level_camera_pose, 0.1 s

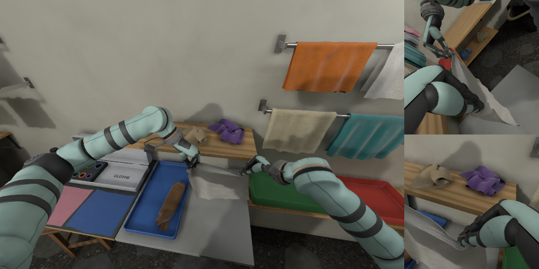R 140 397 321, -63 77 10, 15 0 99, 0, tips 12 38 105, 18 42 105, 3 40 105. L -43 398 350, 0 100 0, -98 0 18, 0, tips 9 -40 104, 17 -36 103, 5 -45 108. Base. Head 9 36. Camera 770, 0 59 81, 100 0 0
R535599330437577510515500599000t500500500i500500500m500500500 L489599337500600500402500518000t500500500i500500500m500500500 B500500500 E500500

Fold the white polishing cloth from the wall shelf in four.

R535600330437577510515500599000t505532484i497480489m501490494 L489600337500600500402500519000t505488496i500506497m500512494
